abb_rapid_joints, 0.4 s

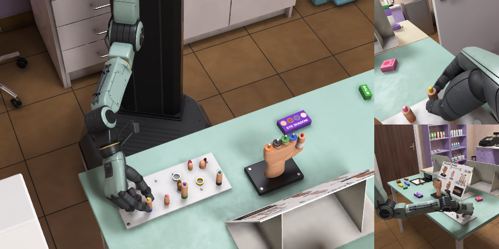R joints 0 12 84 36 -52 15, 699 149 48, 13 70 -71, 98 -17 0, 4, tips 19 39 149, 21 72 150, 8 52 89, -13 48 79. Torso joints 669. Base. Camera 1562 367 1562, -60 -8 -79, -14 99 1
MoveAbsJ [0.3,12.4,84.2,35.6,-51.6,14.5], vmax, fine, tool0;
g_MoveTo 3.9;
Set_thumb [19.4,39.2,148.8];
Set_index [21.2,71.9,150.4];
Set_middle [8.3,52.4,89.1];
Set_ring [-13.4,48.3,79.5];
Set_torso [669.1];
Set_base [0.0,0.0,0.0];

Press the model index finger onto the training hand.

MoveAbsJ [0.3,12.4,84.5,35.5,-51.8,14.7], vmax, fine, tool0;
g_MoveTo 0.0;
Set_thumb [21.3,53.0,144.5];
Set_index [23.2,59.4,146.5];
Set_middle [8.4,52.5,82.2];
Set_ring [-13.4,48.4,74.2];
